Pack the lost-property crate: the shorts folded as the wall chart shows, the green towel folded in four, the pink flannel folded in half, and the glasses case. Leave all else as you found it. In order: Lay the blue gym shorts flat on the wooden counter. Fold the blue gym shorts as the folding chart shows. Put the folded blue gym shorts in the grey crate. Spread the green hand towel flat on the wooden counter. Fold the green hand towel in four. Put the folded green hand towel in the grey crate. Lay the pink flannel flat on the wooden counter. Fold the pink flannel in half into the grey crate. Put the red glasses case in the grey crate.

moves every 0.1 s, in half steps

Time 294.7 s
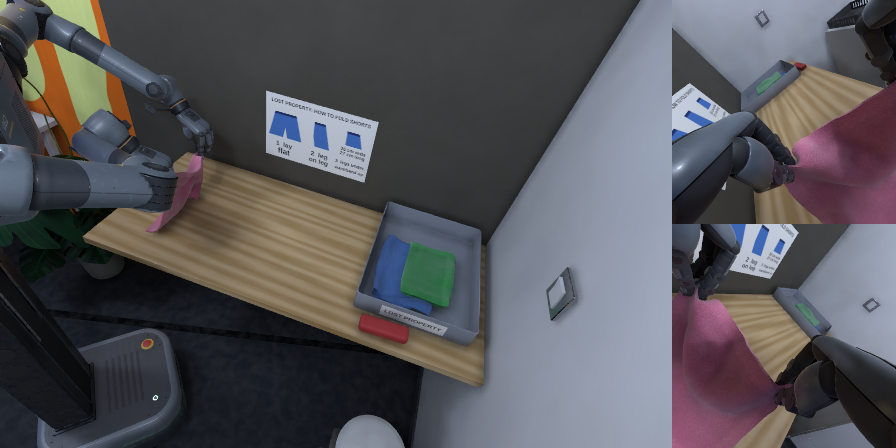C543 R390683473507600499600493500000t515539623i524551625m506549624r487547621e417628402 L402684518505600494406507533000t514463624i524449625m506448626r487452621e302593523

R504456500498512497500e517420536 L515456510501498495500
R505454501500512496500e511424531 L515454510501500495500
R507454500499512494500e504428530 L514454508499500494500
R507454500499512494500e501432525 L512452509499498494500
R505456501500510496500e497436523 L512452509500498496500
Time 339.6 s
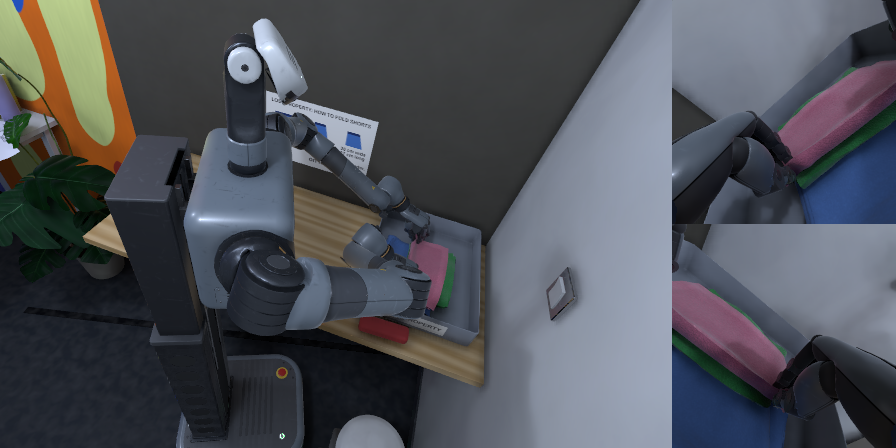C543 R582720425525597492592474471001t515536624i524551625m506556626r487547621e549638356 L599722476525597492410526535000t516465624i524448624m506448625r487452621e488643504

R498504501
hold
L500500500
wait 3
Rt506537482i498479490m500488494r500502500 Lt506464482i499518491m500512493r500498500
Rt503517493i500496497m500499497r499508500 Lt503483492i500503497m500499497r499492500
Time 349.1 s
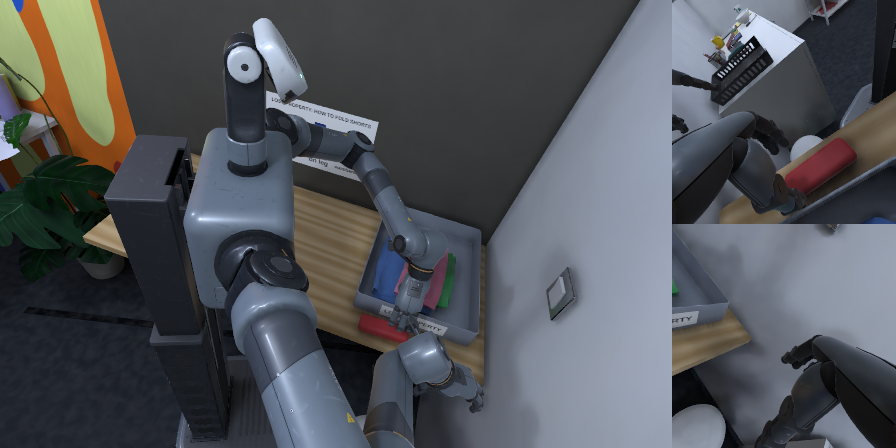C543 R582692332500600500600500503096t517487622i529602625m506607625r482607621e515600264 L567708390505599517526483595062t517493624i527414625m506414625r484413621e529638478

L494508497
L494508497
L494508497
L494510497
L495510499
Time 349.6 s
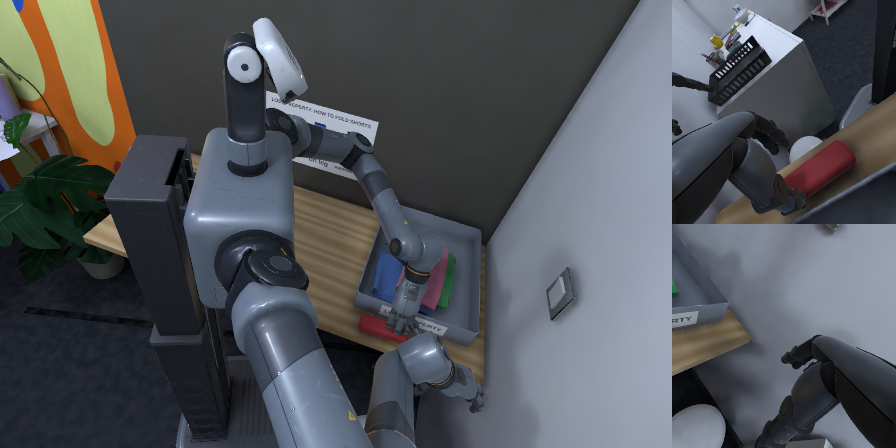C543 R583692332500600500600500503096t517487622i529602625m506607625r482607621e515600264 L565710389505599516527483595062t517493624i527414625m506414625r484413621e529639478

L497510499500498500500
L497510499
L497512499
L498512501
L498510501
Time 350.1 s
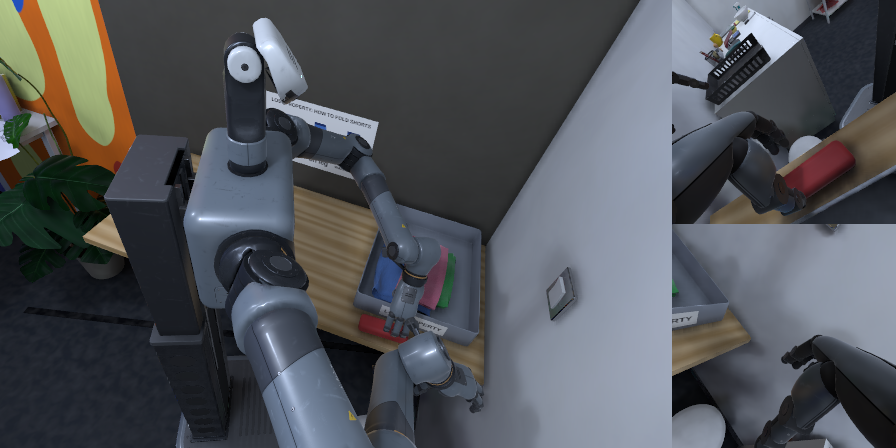C543 R582692332500600500600500503096t517487622i529602625m506607625r482607621e515600264 L564713388505599517526483595062t517493624i527414625m506414625r484413621e529641477

L498510501
L497512499
L499512498
L500510500
L500510500
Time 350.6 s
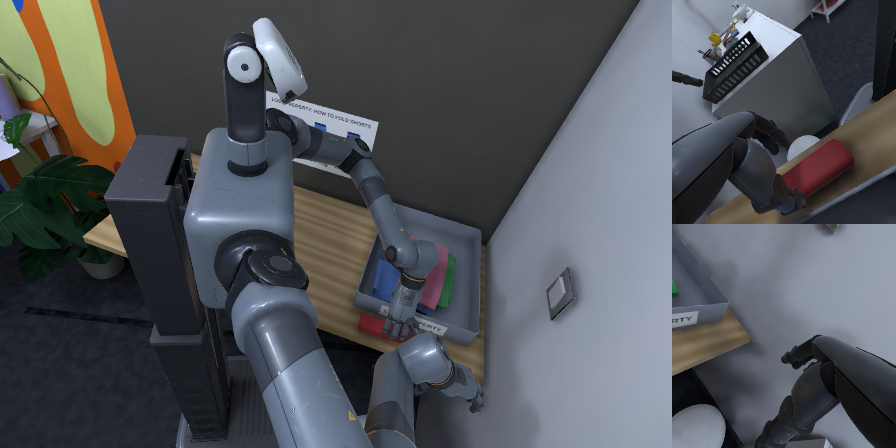C543 R582692332500600500600500503096t517487622i529602625m506607625r482607621e515600264 L564716388505599517526483595062t517493624i527414625m506414625r484413621e528642477

L498512501
L498512501
L500512500
L500510500
L498510501
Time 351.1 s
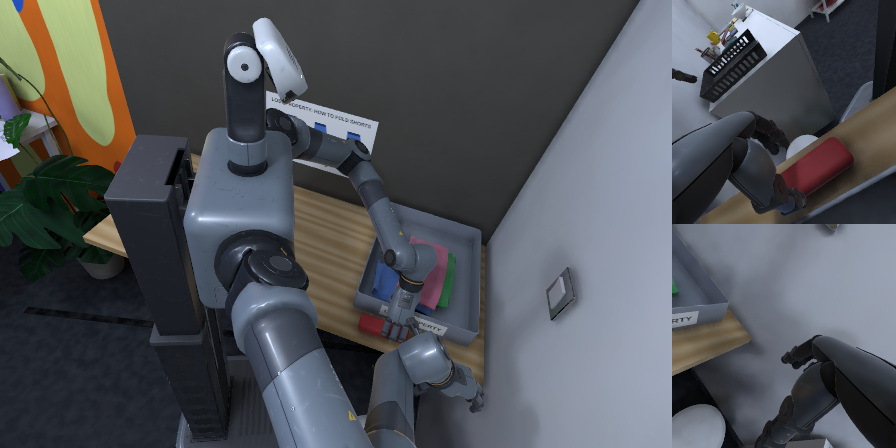C543 R582692332500600500600500503096t517487622i529602625m506607625r482607621e515600264 L563719388505599516526483595062t517493624i527414625m506414625r484413621e528643476

L498512501
L500512500
L500510500
L500510500
L500512500
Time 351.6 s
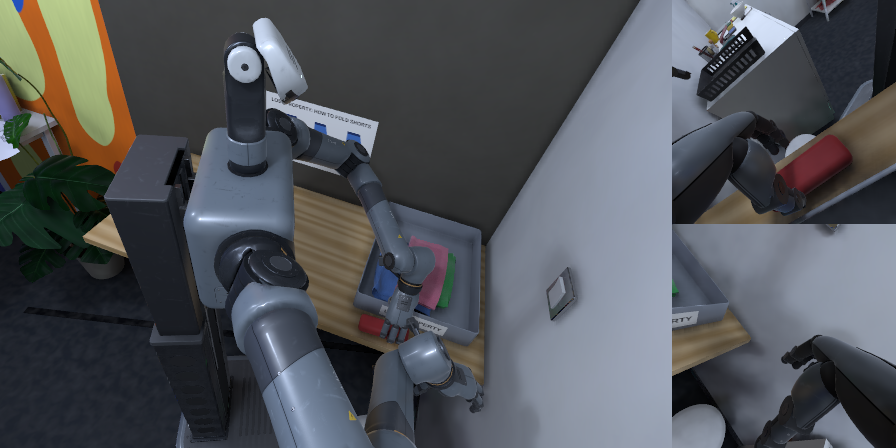C543 R583692332500600500600500503096t517487622i529602625m506607625r482607621e515600264 L563722389505599517526483595062t517493624i527414625m506414625r484413621e527645476

L500512500
L498512501
L498510501
L500510500
L501510502
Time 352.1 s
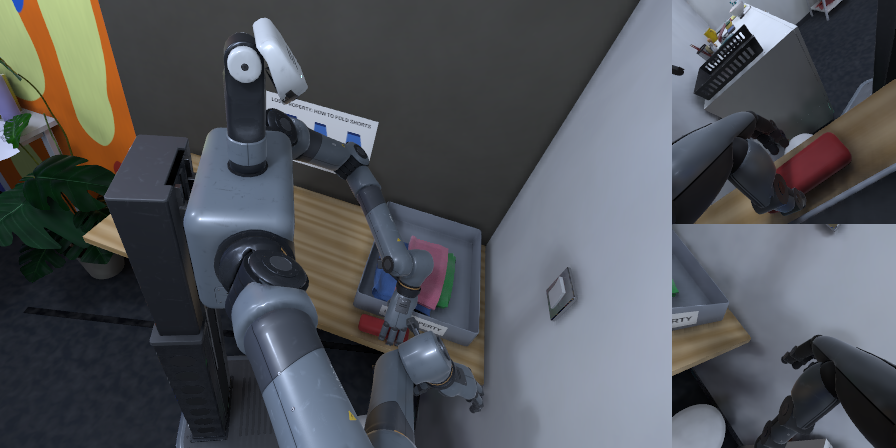C543 R582692332500600500600500503096t517487622i529602625m506607625r482607621e515600264 L563725389505599516526483595062t517493624i527414625m506414625r484413621e527646475

L501512502
L501512502
L501510502
L502510503
L499510503
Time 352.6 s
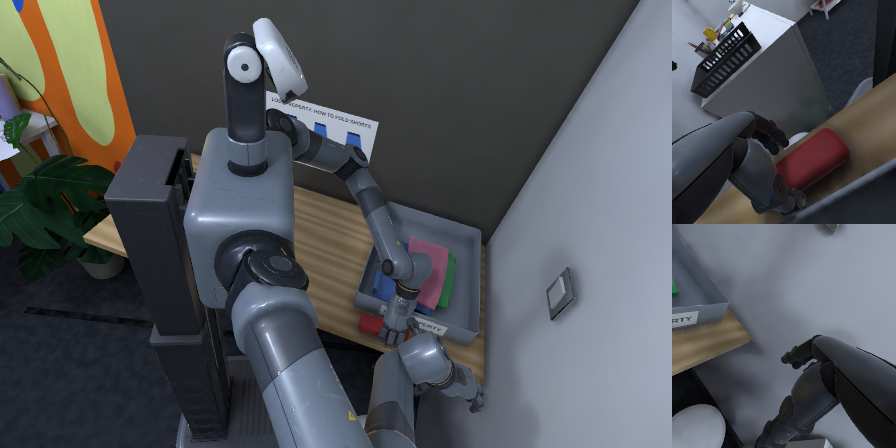C543 R582692332500600500600500503096t517487622i529602625m506607625r482607621e515600264 L564729389505599517526483595062t517493624i527414625m506414625r484413621e527647474

L498512501
L500510500
L500510500
L500508500
L500506500
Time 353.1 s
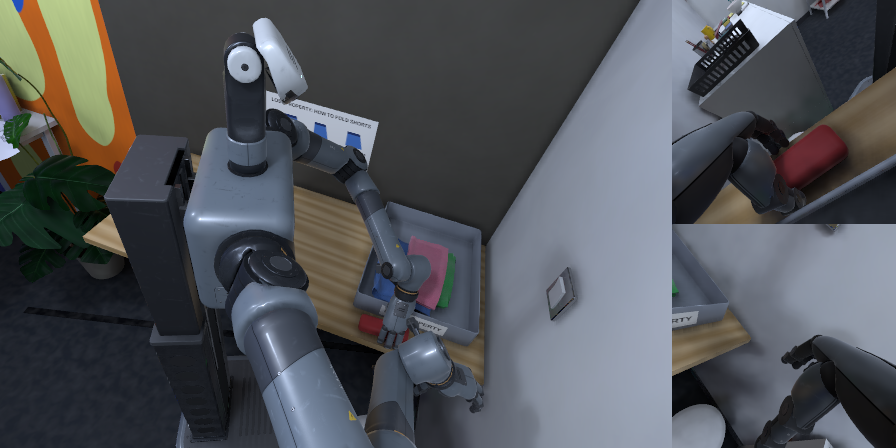C543 R583692332500600500600500503096t517487622i529602625m506607625r482607621e515600264 L564731389505599517526483595062t517493624i527414625m506414625r484413621e526648473

hold
hold
hold
Lt500495500i500505500m500505500r500504500
hold
Lt500495500i500505500m500505500r500504500
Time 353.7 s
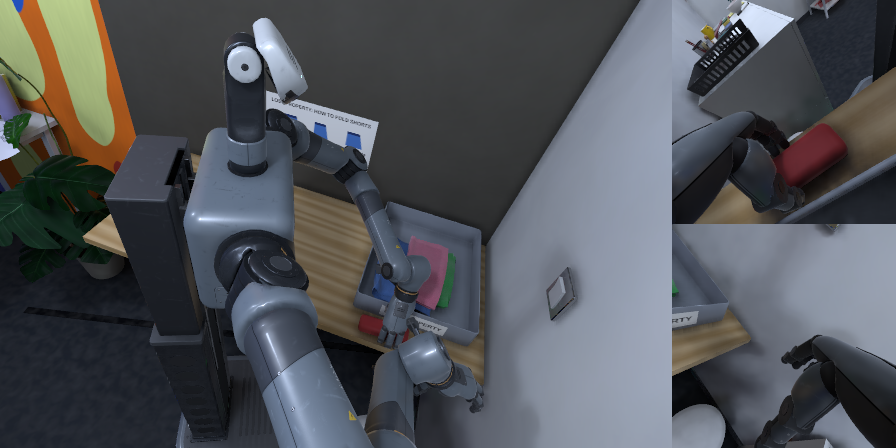C543 R583692332500600500600500503096t517487622i529602625m506607625r482607621e515600264 L564732389505599516526483595054t517489624i527418625m506418625r484417621e526648473

Lt500496500i500505500m500505500r500505500
Lt500496500i500505500m500505500r500505500
Lt500496500i500505500m500505500r500505500
Lt500498500i500501500m500501500r501507500
Lt500493499i500502499m500501499
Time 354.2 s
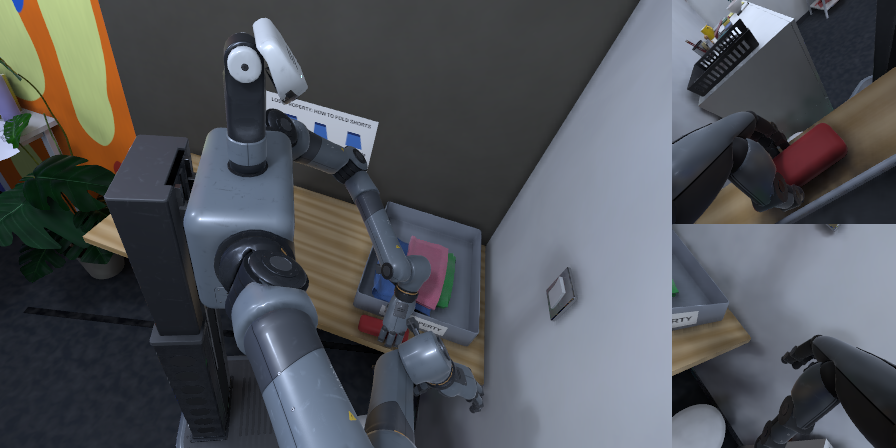C543 R583692332500600500600500503096t517487622i529602625m506607625r482607621e515600264 L564732389505599516526483595049t517488624i526422625m506422625r485424622e526648473

Lt501487498i500505499m500502499r500502499
Lt501486498i500506499m500503499r500503499
Lt500486498i499508499m500505499r500503499
Lr500502500
hold
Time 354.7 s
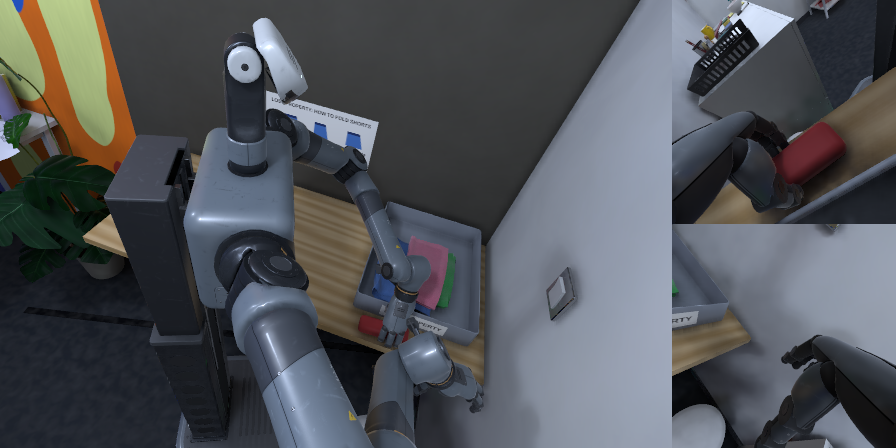C543 R583692332500600500600500503096t517487622i529602625m506607625r482607621e515600264 L564732389505599516526483595047t517486623i526423624m506423625r485424621e526648473

hold
Lr500503499
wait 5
L500494500
L499488498
L499480498
L496474498
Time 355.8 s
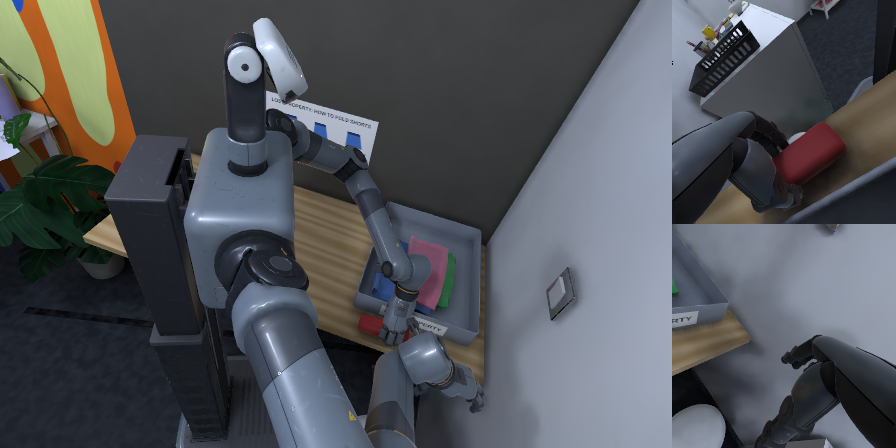C543 R583692332500600500600500503096t517487622i529602625m506607625r482607621e515600264 L563729389505599517526483595047t517486623i526423624m506423625r485424621e526648474

L499468498
L499464498
L500462500
L500464500
L499464498501500502500
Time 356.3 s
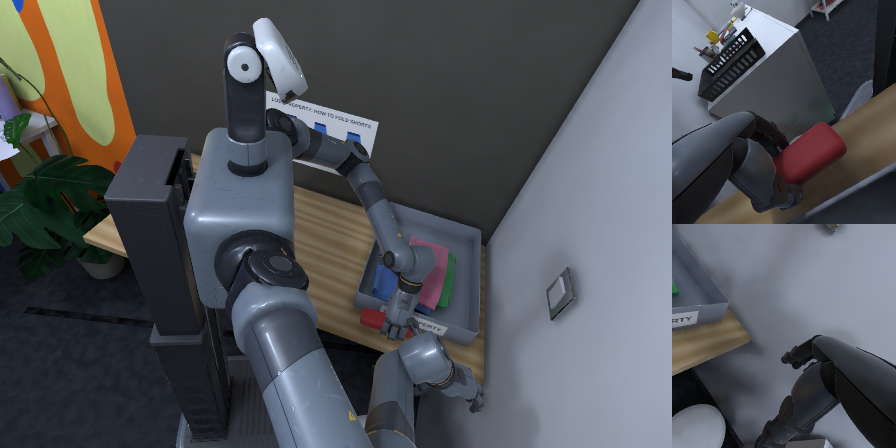C543 R583692332500600500600500503096t517487622i529602625m506607625r482607621e515600264 L563721389505599516526483595047t517486623i526423624m506423625r485424621e527644476

L500464500
L500462500
L500462500e507478508
L497462499
L500464500
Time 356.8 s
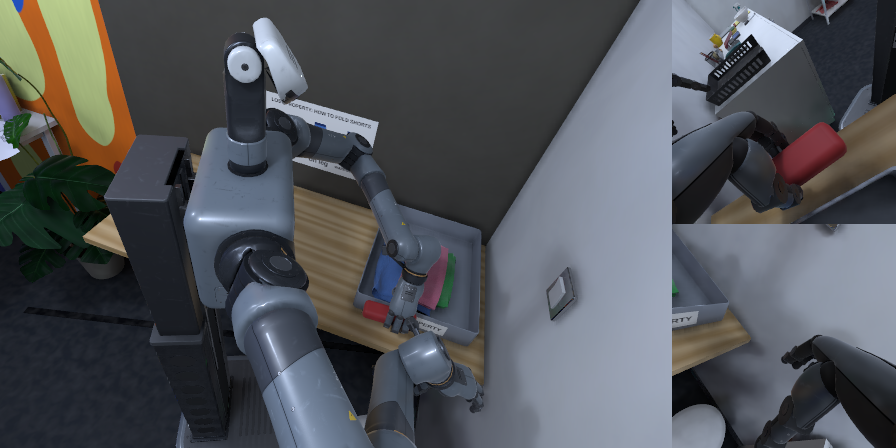C543 R583692332500600500600500503096t517487622i529602625m506607625r482607621e515599264 L563711389504598517526483595047t517486623i526423624m506423625r485424621e529639478

L500468500
L500472500
L500478500
L500484500
L500492500
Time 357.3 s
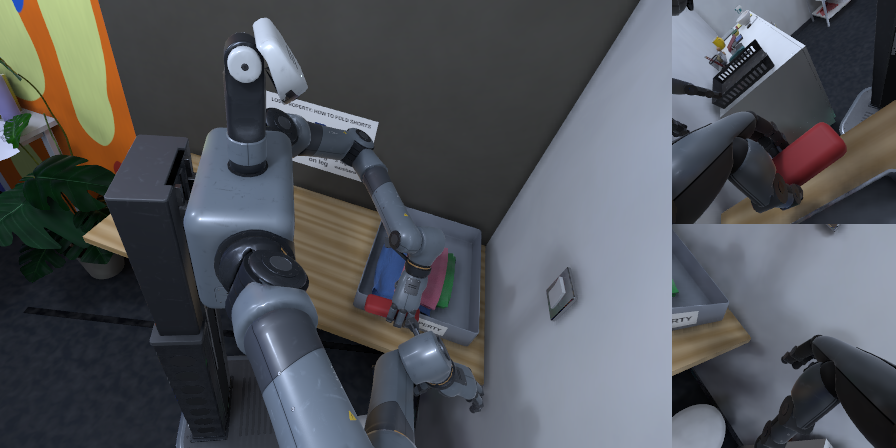C543 R583692332500600500600500503096t517487622i529602625m506607625r482607621e515600264 L563704389504598517526483595047t517486623i526423624m506423625r485424621e529637479

hold
hold
L500498504500496500500
L503496512500490500500
L505496520499484498500
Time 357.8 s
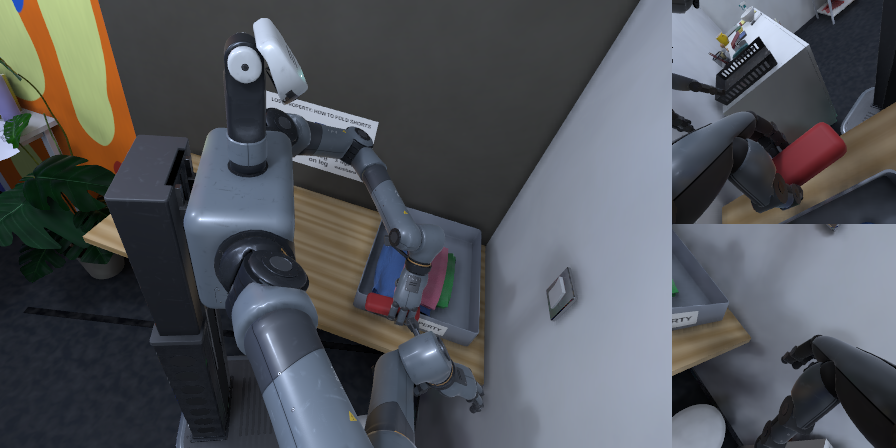C543 R583692332500600500600500503096t517487622i529602625m506607625r482607621e515600264 L564703390503598517523482596047t517486623i526423624m506423625r485424621e528636480

L505494525499478498500
L509494532500472500500
L511494535500470500500
L510492536499470498500
L510492536499470498500
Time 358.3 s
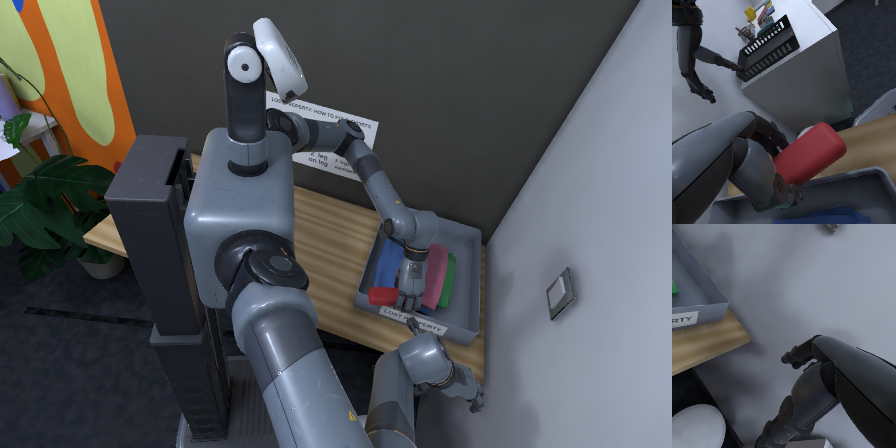C543 R583692332500600500600500503096t517487622i529602625m506607625r482607621e515600264 L566701399500598517495483598047t517486623i526423624m506423625r485424621e522635488

L511494538500468500500
L511494538500468500500
L511494538499468498500
L511494535499470498500
L510496536499470498500
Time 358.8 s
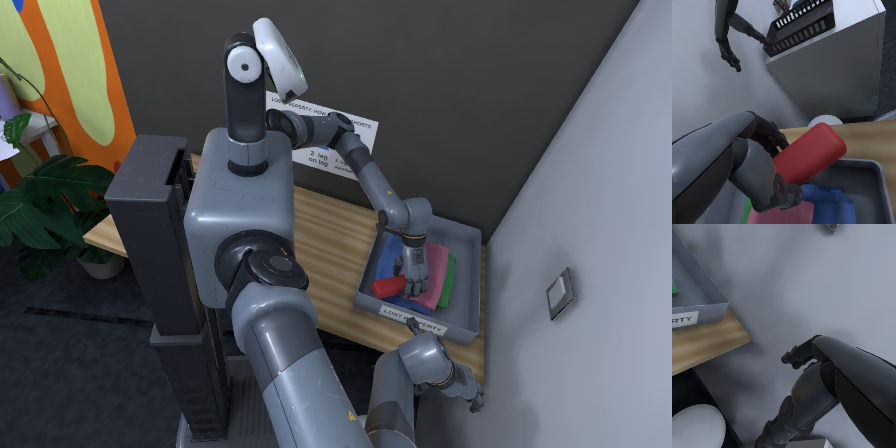C543 R583692332500600500600500503096t517487622i529602625m506607625r482607621e515600264 L569700409495599516467483593047t517486623i526423624m506423625r485424621e515634495

L511494538499468498500
L511496538500468500500e477488520
L511496538500470500500t501486498r500502500
L510496536500470500500
L510496536499468498500
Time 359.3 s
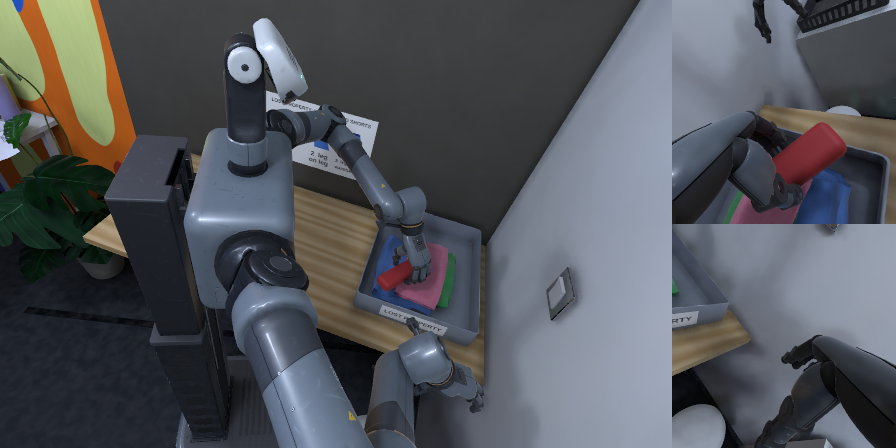C543 R583692332500600500600500503096t517487622i529602625m506607625r482607621e515600264 L572699419490599514441483579047t517486623i526423624m506423625r485423621e508632500

L512496537499468498500
L511496538500470500500
L511496538500470500500
L511498538499468498500
L511498538499468498500
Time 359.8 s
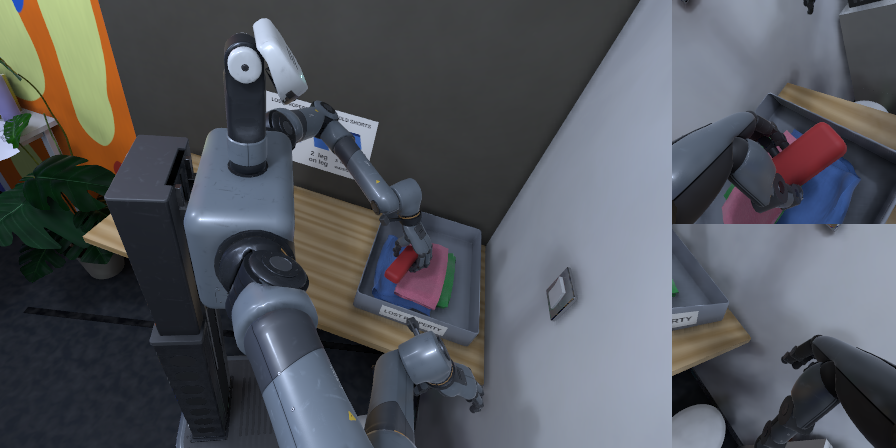C543 R583692332500600500600500503096t517487622i529602625m506607625r482607621e515600264 L575698429487599510420484558047t517486623i526423624m506423625r485423621e502631503

L511498538499468498500
L511498538499470498500
L509498539500470500500
L511498538500468500500
L511500538499468498500
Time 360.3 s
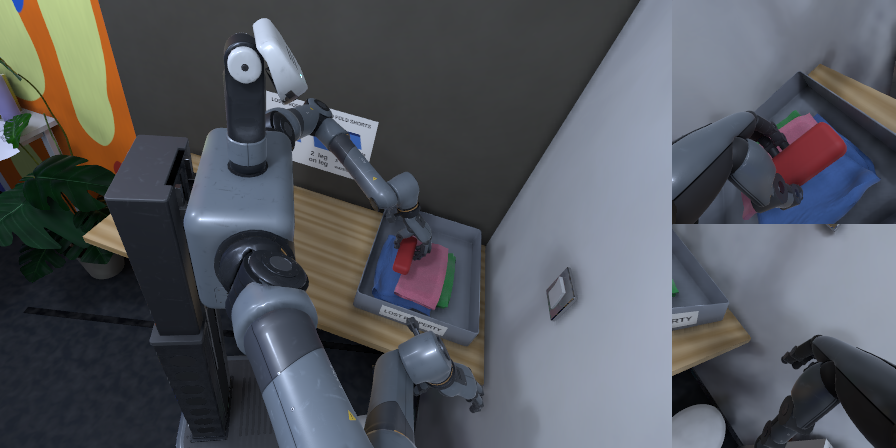C543 R583692332500600500600500503096t517487622i529602625m506607625r482607621e515600264 L578698439485599505407484533047t517486623i526423624m506423625r485423621e498631505

L511500538499470498500
L511498538500470500500
L511498538500468500500
L508500537500468500500
L510500536501470497500
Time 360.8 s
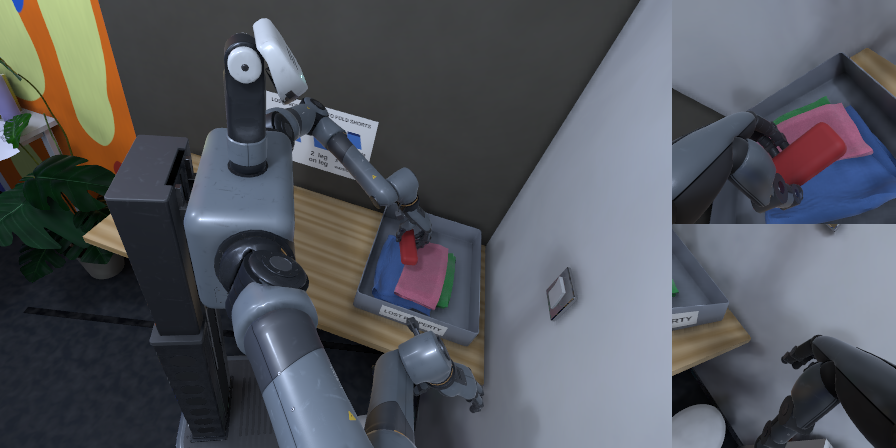C543 R583692332500600500600500503096t517487622i529602625m506607625r482607621e515600264 L581698449485599501401485504047t517486623i526423624m506423625r485423621e495631506

L511500538501470497500
L511502538500468500500e498498501
L509502539500468500500
L511500538500470500500
L510502536500470500500
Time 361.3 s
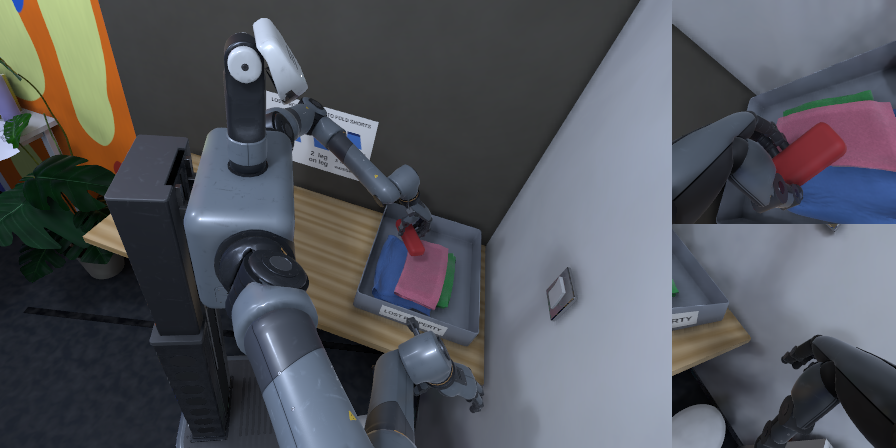C543 R583692332500600500600500503096t517487622i529602625m506607625r482607621e515600264 L584699459485599497404485476047t517486623i526423624m506423625r485423621e494631507

L510502536499468498500
L509502539501468497500
L509502539502470499500
L511502538500470500500
L510502536500468500500
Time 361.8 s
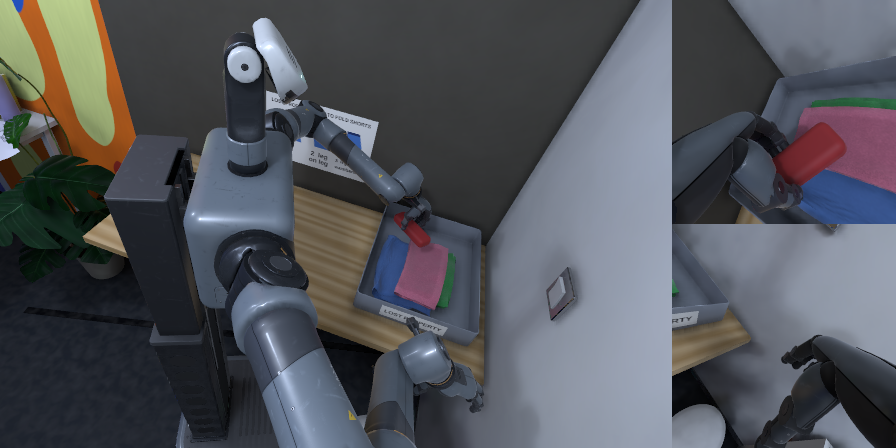C543 R582692332500600500600500503096t517487622i529602625m506607625r482607621e515600264 L587700470487599493415485449047t517486623i526423624m506423625r485423621e494633506

L510504536500468500500
L511504538499470498500
L511504538501470497500
L509504539502468499500e510502497
L508504537500468500500
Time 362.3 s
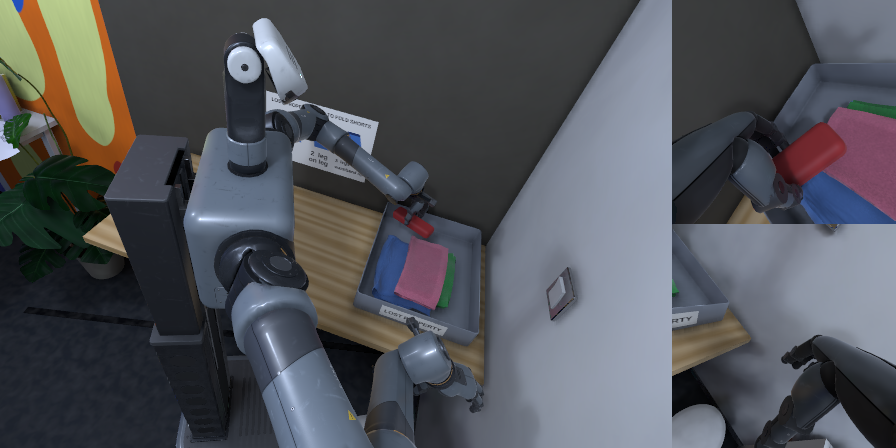C543 R582692332500600500600500503096t517487622i529602625m506607625r482607621e515600264 L590701480491599490434486426047t517486623i526423624m506423625r485423621e496635505

L510504536500470500500
L510506536500470500500
L511504538499468498500
L508504537499468498500
L509506534502472499500
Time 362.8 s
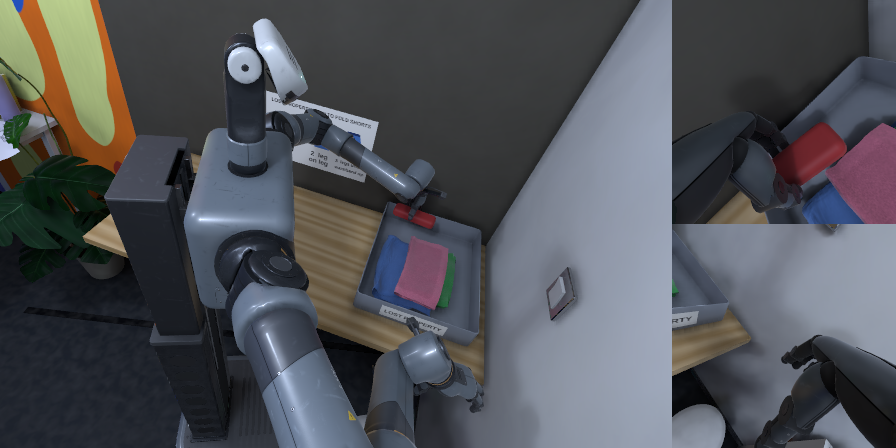C543 R583692332500600500600500503096t517487622i529602625m506607625r482607621e515600264 L592703489494599487456486411047t517486623i526423624m506423625r485423621e499637503

L508504530502478499500
L506502522500482500500
L504502514500486500500
L501500506
L499500503
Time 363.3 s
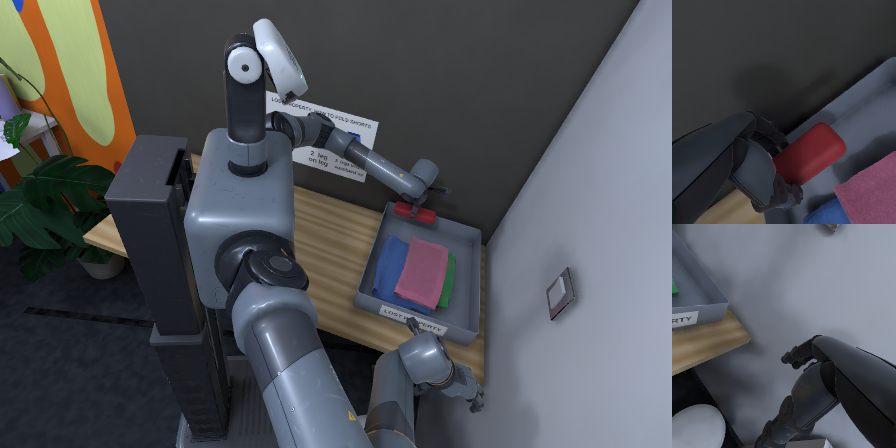C543 R583692332500600500600500503096t517487622i529602625m506607625r482607621e515600264 L594704494496599487470486406047t517486623i526423624m506423625r485423621e501639501

hold
hold
L500502500
L500504500
L502508499
L502510499502500499500
